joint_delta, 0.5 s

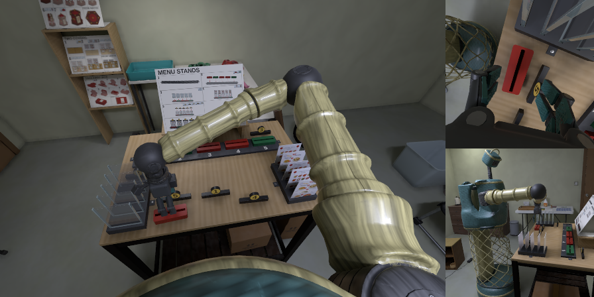R joints 98 26 73 124 88 75 13, 529 46 64, 1 0 -100, 100 -10 1, 78. Torso joints 685. Base. Head -19 44. Camera 128 -27 672, 68 -23 -69, -32 -95 0

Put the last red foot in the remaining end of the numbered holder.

R490494490504487492512500 B500500500
